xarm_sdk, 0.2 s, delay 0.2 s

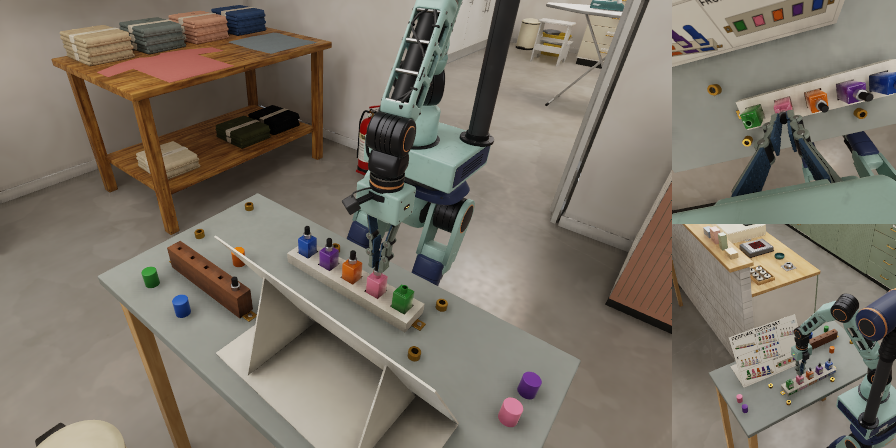R 399 169 116, 0 0 -100, 1 -100 0, 11. Base. Camera 994 540 701, -63 -52 -58, -65 76 2
arm.set_servo_cartesian([399.0, 168.7, 116.5, -179.8, 0.3, 0.6])
arm.set_gripper_position(70)
base.move(0.0, 0.0, 0.0)

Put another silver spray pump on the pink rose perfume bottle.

arm.set_servo_cartesian([399.7, 168.5, 106.7, -179.8, 0.2, 0.6])
arm.set_gripper_position(0)
